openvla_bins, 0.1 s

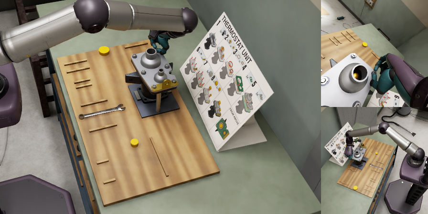R -11 -202 1673, -9 67 73, -54 -65 53, 2, tips 17 35 106, 19 59 108, 6 45 62, -10 42 56, -22 42 51. Base. Camera 2104, 5 -66 -75

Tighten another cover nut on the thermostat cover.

128 128 128 127 133 139 0 128 128 128 128 128 128 128 128 128 128 128 128 128 128 128 128 128 128
